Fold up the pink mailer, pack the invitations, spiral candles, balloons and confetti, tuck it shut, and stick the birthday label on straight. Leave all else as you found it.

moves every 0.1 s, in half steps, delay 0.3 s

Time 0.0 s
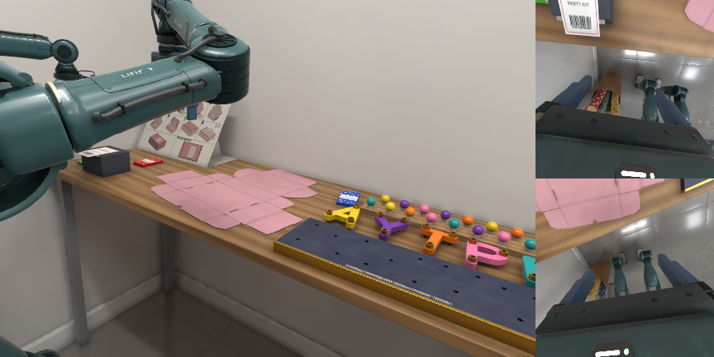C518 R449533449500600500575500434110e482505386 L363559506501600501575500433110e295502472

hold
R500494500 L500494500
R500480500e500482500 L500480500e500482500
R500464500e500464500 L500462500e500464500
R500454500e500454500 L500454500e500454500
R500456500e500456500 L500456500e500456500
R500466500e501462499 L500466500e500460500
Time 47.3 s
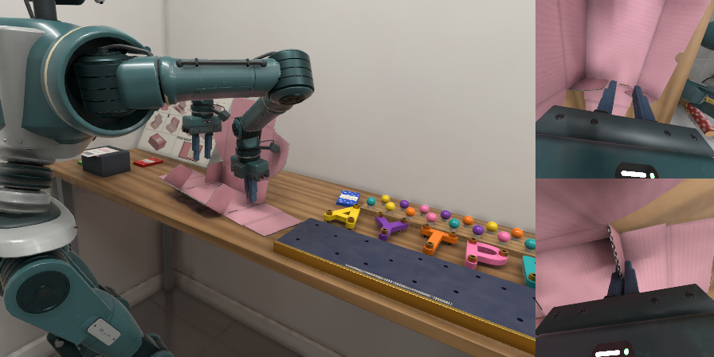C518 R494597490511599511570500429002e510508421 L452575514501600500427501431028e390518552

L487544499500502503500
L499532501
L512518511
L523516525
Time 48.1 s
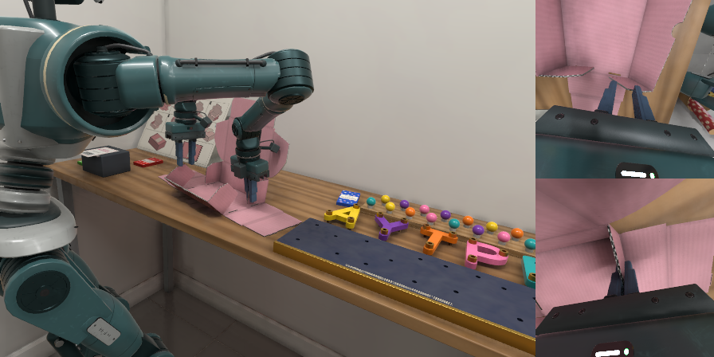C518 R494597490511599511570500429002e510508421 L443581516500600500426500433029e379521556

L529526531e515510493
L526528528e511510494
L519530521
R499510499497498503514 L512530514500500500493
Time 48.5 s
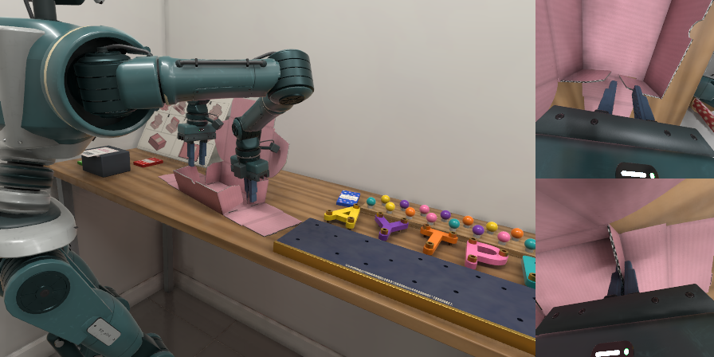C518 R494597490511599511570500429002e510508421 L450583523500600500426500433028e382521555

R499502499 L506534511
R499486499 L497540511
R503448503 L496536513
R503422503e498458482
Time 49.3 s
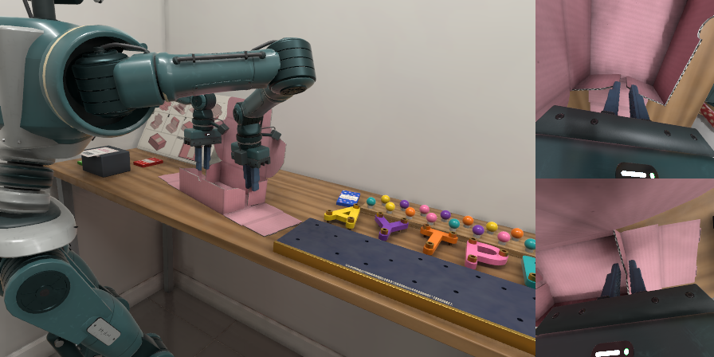C518 R494586489510599511571500429016e510503419 L453587525501600499425500433017e384523554

R572510417492504509500e507512415
R574526418492504509500e503518419
R571544421493504507500
R567560428492502506500
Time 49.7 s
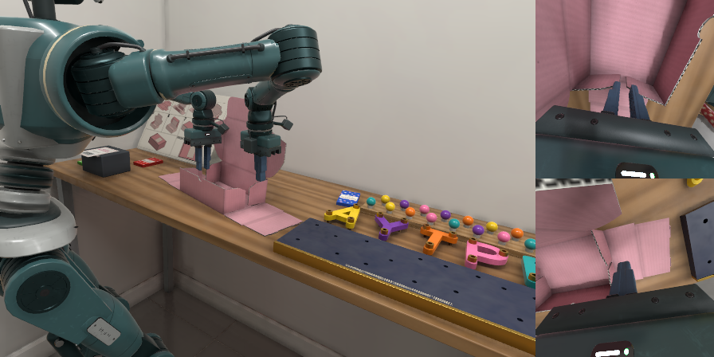C518 R501578478506600506569500428000e510499408 L453587526501600499425500433017e384523555

R561572434493502504500
R553576443494502503500e499546469
R535572464
R517562486
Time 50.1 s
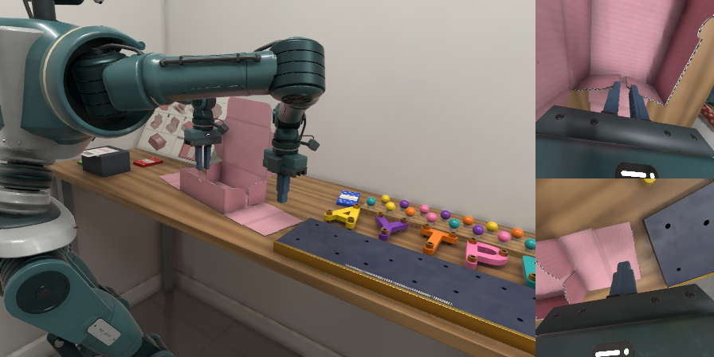C518 R516588462501600501568500426000e511505393 L453587526501600499425500433017e384524555

R506544500
R500528503
hold
R500512503
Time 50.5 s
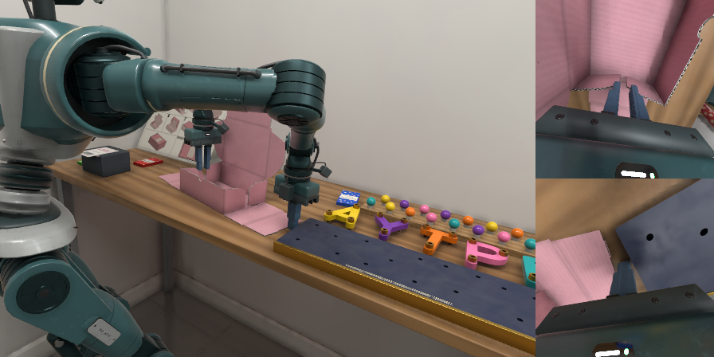C518 R522602455500600500567500426000e511512389 L453587526501600499425500433017e384524555

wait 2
R498508520499498501500
R498506534499496501500
R495504537
L496534510
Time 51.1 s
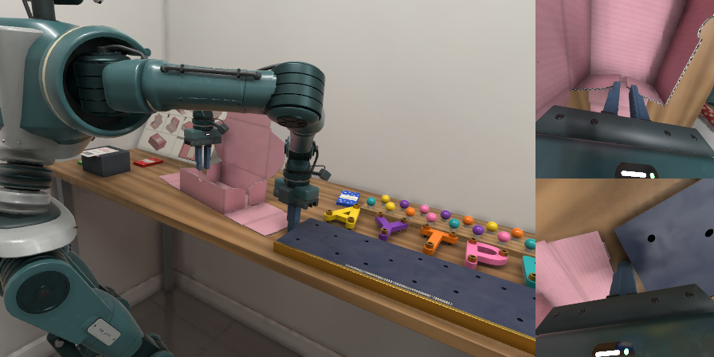C518 R522603455500600500567500426000e511513390 L453587526501600499425500433017e384524555

R500498511
R499490510
R497478511504500501500
R493468513507500504500
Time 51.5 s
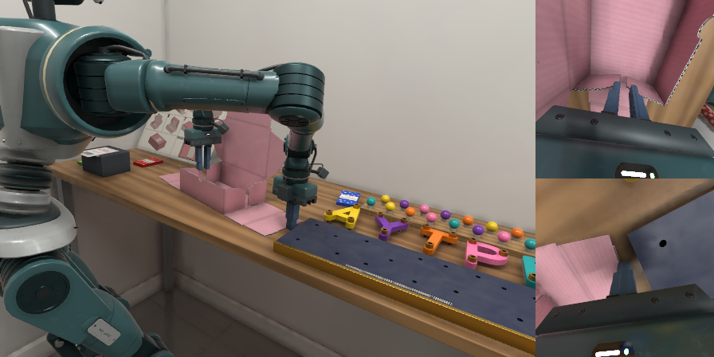C518 R521603459500600499568499427000e512514394 L453587526501600499425500433017e384524555

R490464516513500513500
R486466520520500519500
R483468523526500525500
R481470526529500528500e494502472
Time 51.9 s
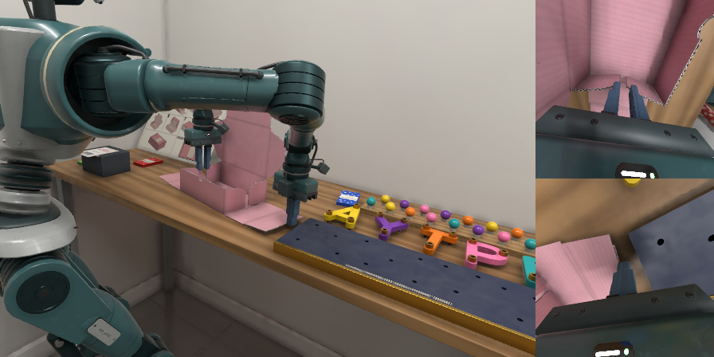C518 R521599460500600501568501427000e511512392 L453587526501600499426500433017e384524555

R479478527529500528500
R476484527530500526500
R475496529526500525500
R474502530522500521514
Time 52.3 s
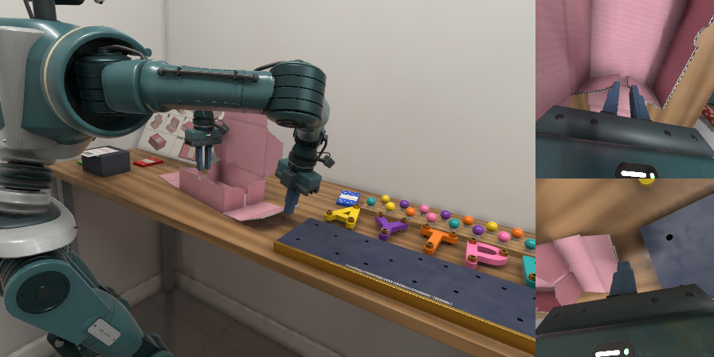C518 R518592463484597517566524429000e510513385 L454587527501600500426501433019e384524555

R474512530514500514509
R478512526506500506518
R479490524506504497500
R479466527510508490522 L494528506501500501503
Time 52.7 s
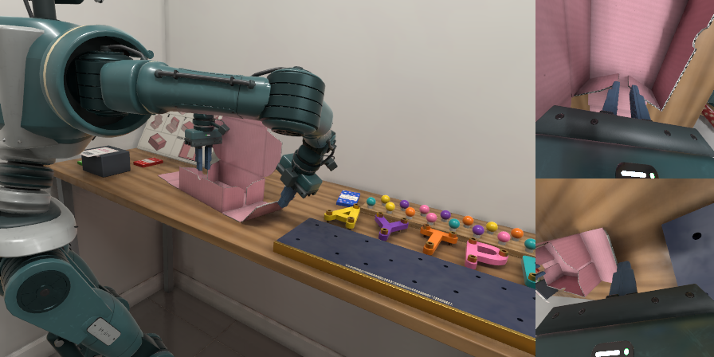C518 R514590468468588534561547436003e509516382 L454587527501600500426500433019e384523554

R471454536514510486500 L494526506
R467460543517512483520 L494524506
R464470546517514483500e499484499
R461480549517514483519e503484511
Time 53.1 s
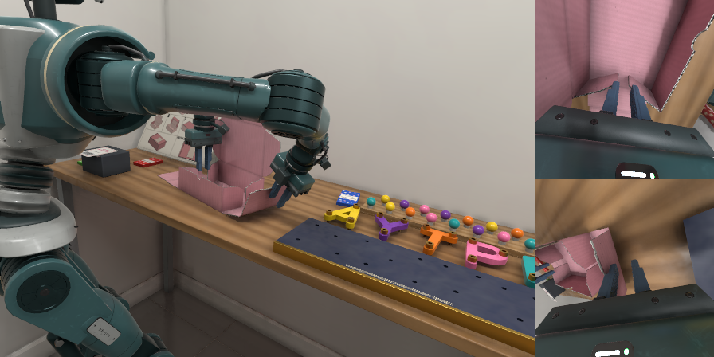C518 R509588472470587540559550437029e509516381 L453587527501600500426500433021e384523555

R457494550515512484500e506492523
R454508550514512486513e510498532
R454522550511510488500
R456530549508506491492
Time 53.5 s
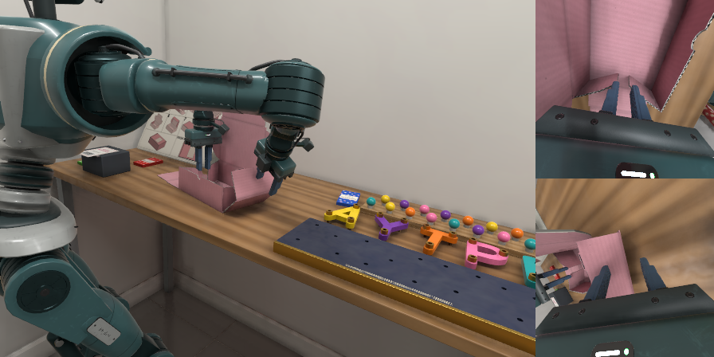C518 R502581481486584552560549437058e509512381 L454587527501600500426501433021e384523555

R468532533506504494500 L494524503
R479524519503502494486
R492522506491504486500
R499528501481504476491e506502545
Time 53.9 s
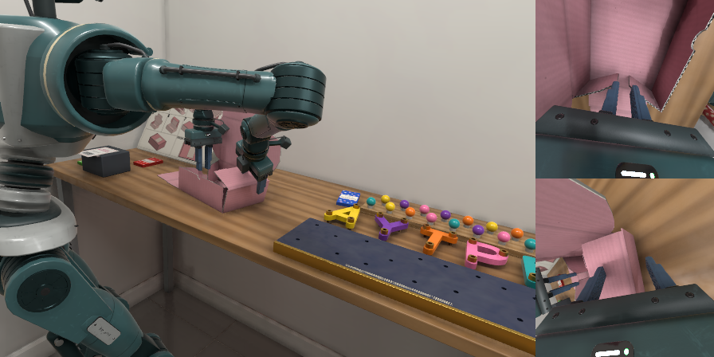C518 R492584491498580561559550437069e511514390 L454587527501600500426501433021e384523555

R499534501480502475500e505502552
R504546496480502478500
R504498501501500504500 L503504503500500500503
L503504503500500500503
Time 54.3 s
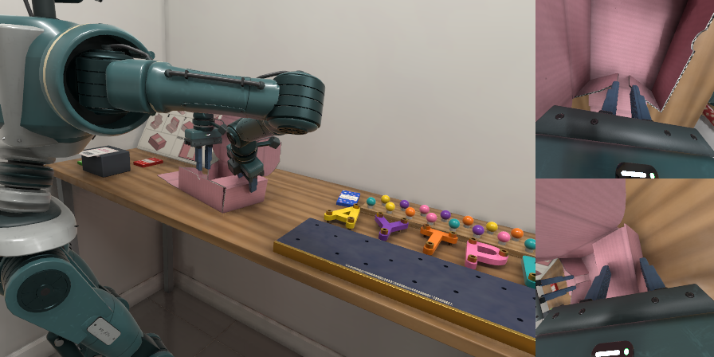C518 R490585494507580560562543435048e512516395 L454587527502600500426501433021e384523555

hold
L499508501500500500497
hold
hold
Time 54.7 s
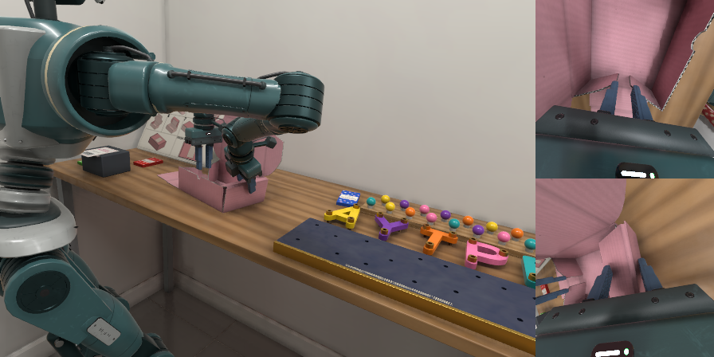C518 R490587494509581558563540434047e512517397 L454586527501600500426501433024e384523555

R500500503500500500508 L496512504500498503500
R499500507500500500512 L492516509501494504500
R495502511499500504500 L487520513
R492506514499500507500 L485524516
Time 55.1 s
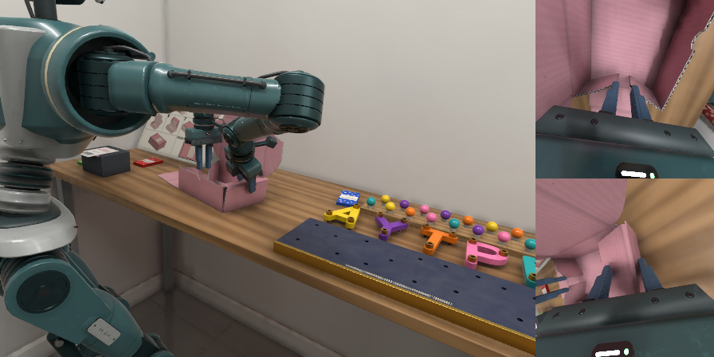C518 R490587494509581557563540434047e512517397 L454587527502600500426501433021e384523555

R492510514499500501497 L485528516
R493514510497500494492 L486532514
R497518506491502489500
R500520503488502486500
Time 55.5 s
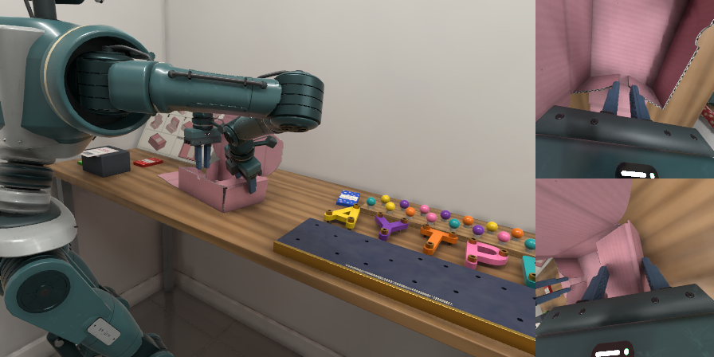C518 R489587496507582557562541433059e512517399 L452587529501600500427501432019e383523555

R501516501491500489500
hold
R503508500
hold
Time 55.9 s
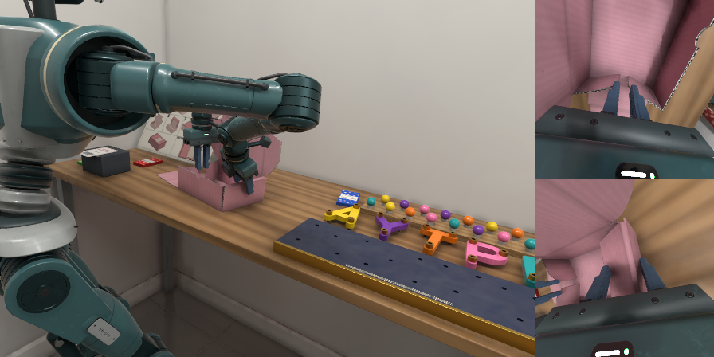C518 R488590496515584553565532431052e512518404 L452587529502600500427501432018e381524555

hold
R499510504497502497503 L494528503500498503506
R499514507497502494495e499500521 L497526497
R500516506494500492500
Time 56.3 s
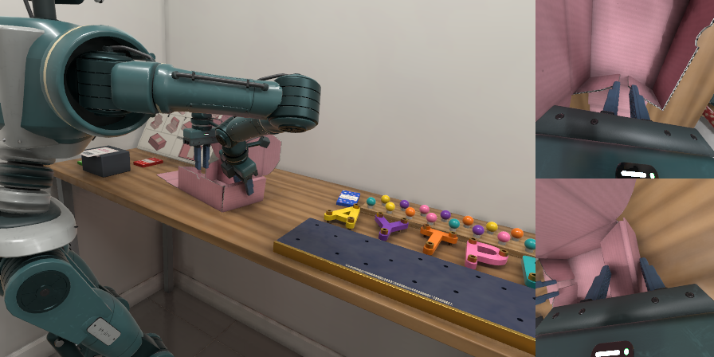C518 R488590496515584553565531431051e512518405 L452587529502600500427501432018e381524555

R503514503493500487490 L493528502500500506500
R503518503491500483500
R501520504490502482497
R501522501490502482500
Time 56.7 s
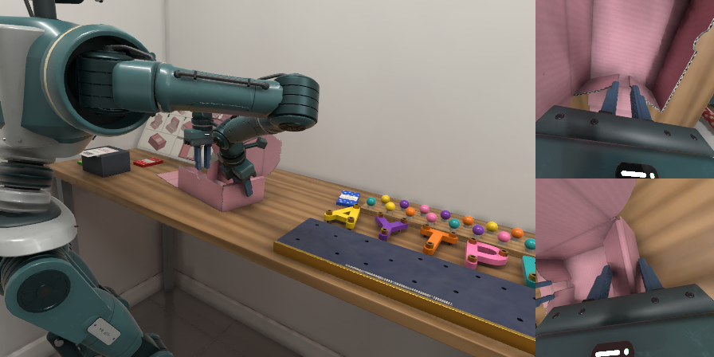C518 R488592497520584550566526430043e512518408 L453587528502600500427502431022e382523555

R503520500490500482490
R507518496486500483490
R507514496484500488490
R511510491489500492490
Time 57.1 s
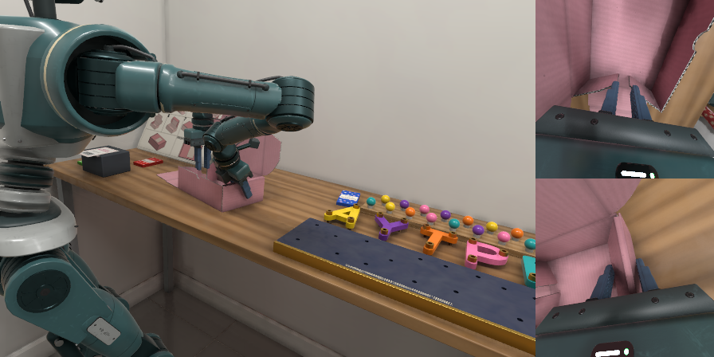C518 R488595496532584544568512428036e511520415 L453587528502600500427501432022e382524555

R511504491496500496490e501492499
R510502493499500499490
R508500494499500501493
R506500497
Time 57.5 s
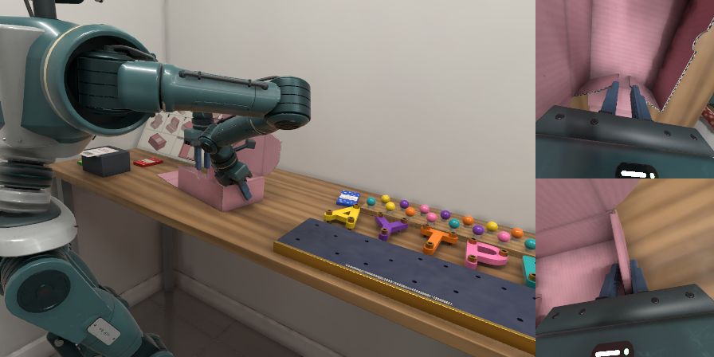C518 R490597495539584538569500428017e510520420 L453587528502600500427501432022e382524555

R504500499499502499495
R504500499500502500495
hold
hold
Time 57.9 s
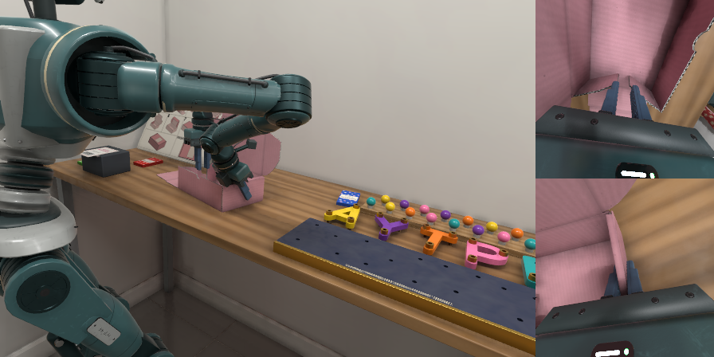C518 R490597494539584538569500428009e510519419 L453587528502600500427501432022e382524555

R507504496500502500504
R508510494
R510518493
R510528493
R510538493
R510544493
R508540491 L493528504
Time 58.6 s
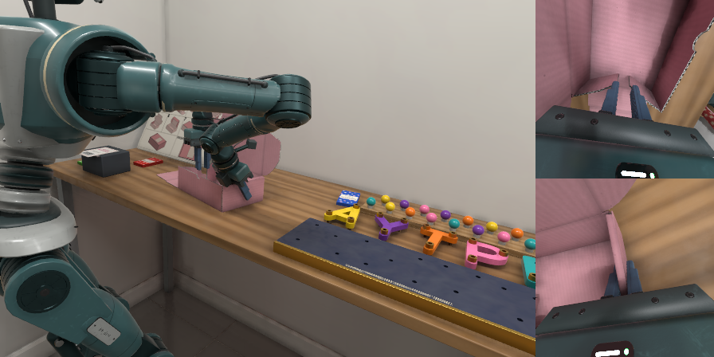C518 R490597494539584538569500428009e510519419 L453587528502600500427501432022e382524555

R508536491497502500504
hold
hold
hold
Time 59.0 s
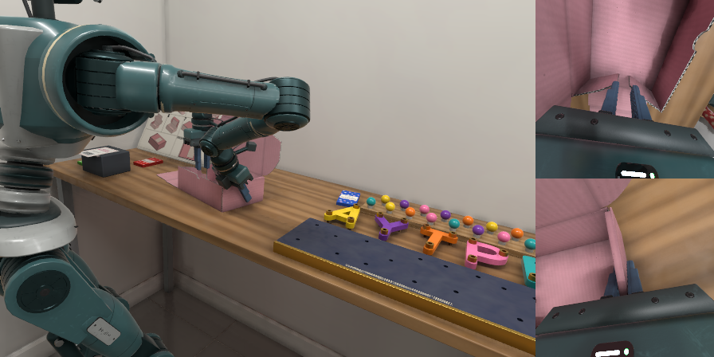C518 R490598494539584538569500428010e510520419 L453587528502600500427502432022e382524555

hold
R510528493499502499507 L490508507500482506478
R510524493 L486490514500464506500
L474484533500446503500
L463482553500436500500
L453486566501430501500e440488519
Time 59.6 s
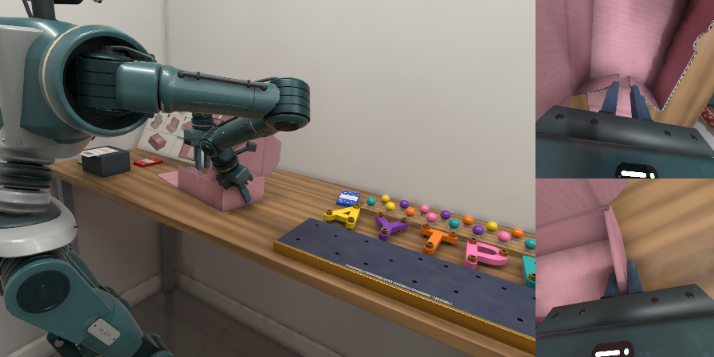C518 R490599494538585537569500428010e510520419 L452587529501600500430501428021e382524555

L452492567501430501500e439486517
L453496566500430500500e437490514
L453498566499430501500
L452498567499430501500
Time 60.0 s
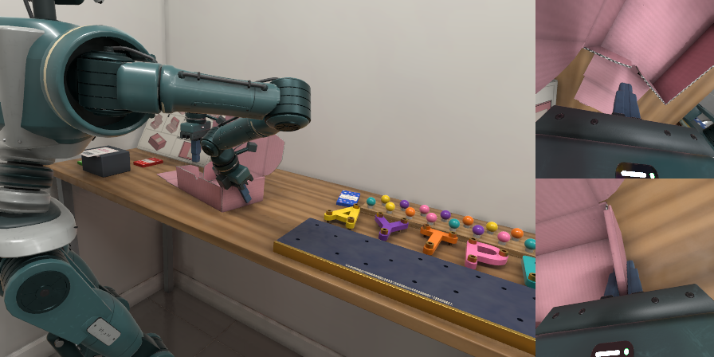C518 R490599494538585537569500428010e510520419 L444583538500600500467500406000e372522559

L453500566501430501500
L454514562501430501500
L457534556501434501500
L460562550500444500500
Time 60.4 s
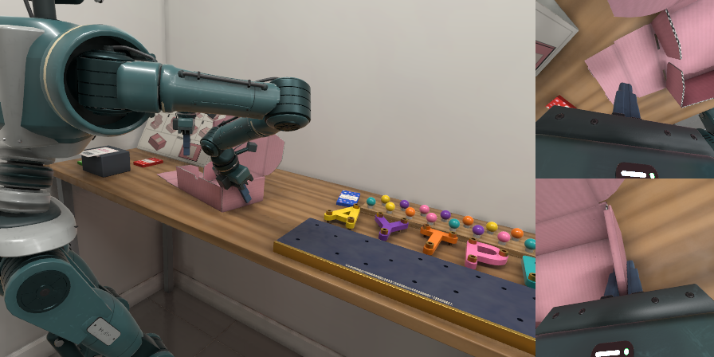C518 R490599494538585537569500428010e510520419 L434582552500600500518500402000e360521561

L465582542500458500500e473522496
L478584526500476503500
L490570510
L499548501500500500500
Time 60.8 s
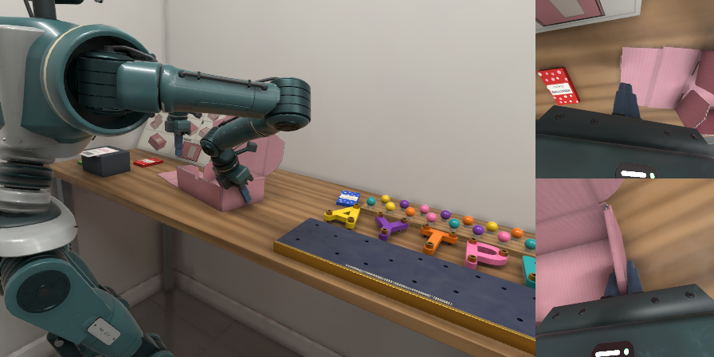C518 R490599494538585537569500428010e510520419 L424589564501600500561500421000e350523561

L501528501
R510520496 L503518500
hold
hold
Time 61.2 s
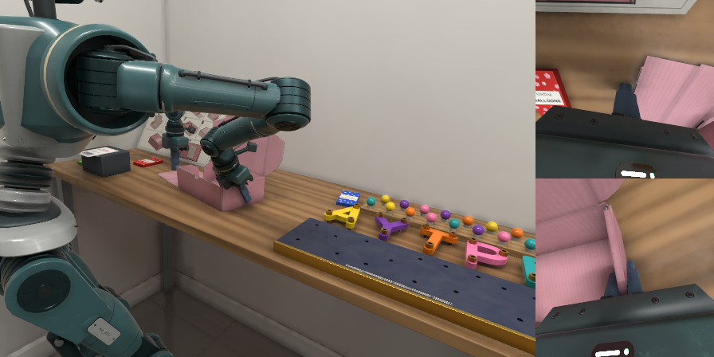C518 R490599494538585537569500428010e510520419 L421603567500600500569500428000e349528560

R506522500 L516514498499502501500
R503524503 L525512497499504501500
L527512495
R503524503 L524510495
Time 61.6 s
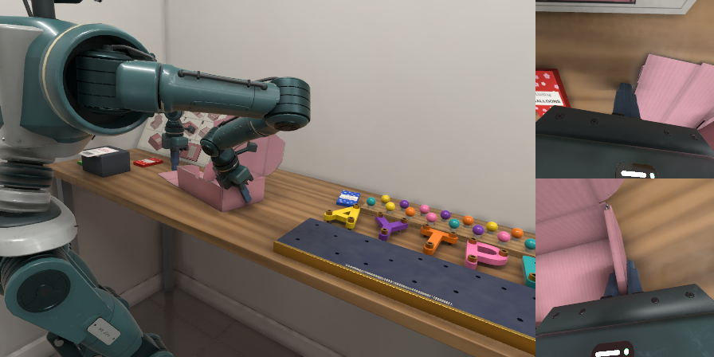C518 R490599494538585537569500427010e510520419 L421603567500600500569500428000e349528560

L518504495
L515496495
L510484496
L513470493496502493500
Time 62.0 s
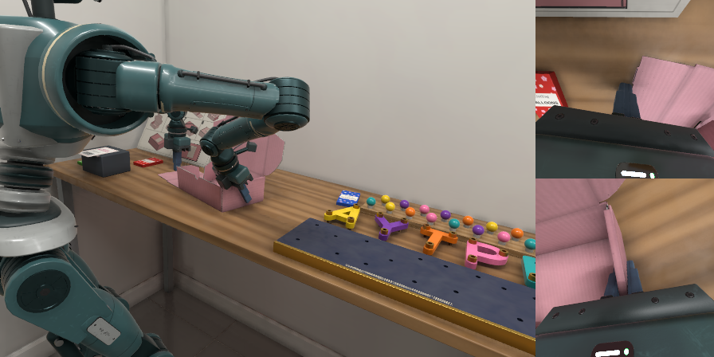C518 R490599494539585536569500427010e510520420 L423602567499600500568501427000e352528560

L517464488486502486500
R503524503 L521464484478500479500
L525466477474500475500
L528470474470502474500
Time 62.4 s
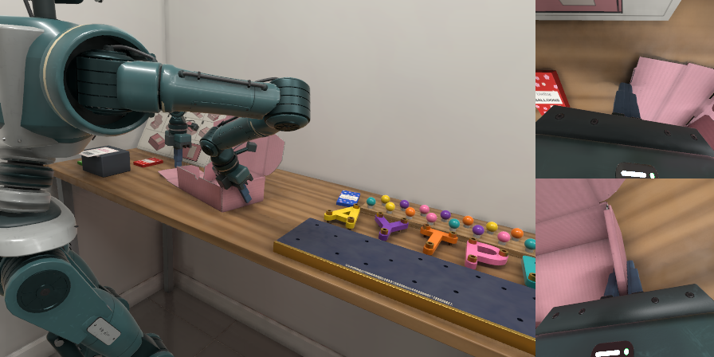C518 R490599494539585536568500427010e510520420 L424599567501600499568498427000e351527560

L531480471468502472500
L531490468470502471500
L531500468473500474500e489512497
L529502473476500479514
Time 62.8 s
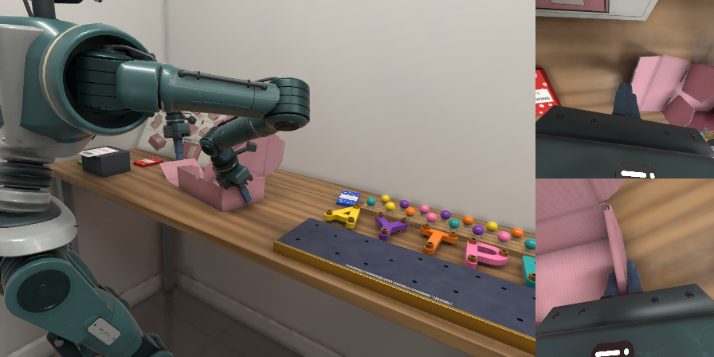C518 R490599494539585536568499427010e510520420 L427591564518597481566474430000e345527560

L525508477487500487509
L522510480496500493518
L525490477503498494500
L526468476508494491524
